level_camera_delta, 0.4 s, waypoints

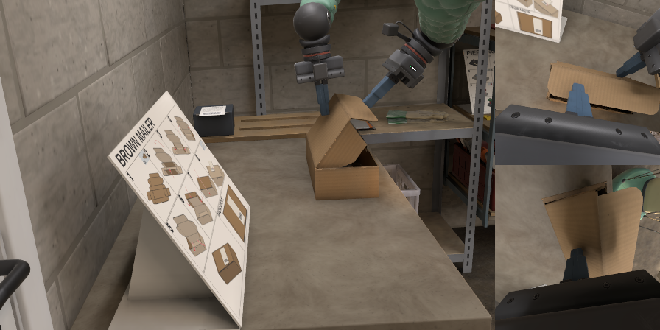R 166 308 1282, 10 99 -11, 99 -11 -3, 0. L 250 266 1164, -71 71 2, 2 0 100, 0. Base. Camera 463, -2 32 95, 100 6 0

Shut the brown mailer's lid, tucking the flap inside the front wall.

R502500500500500500501 L503504524500500500501
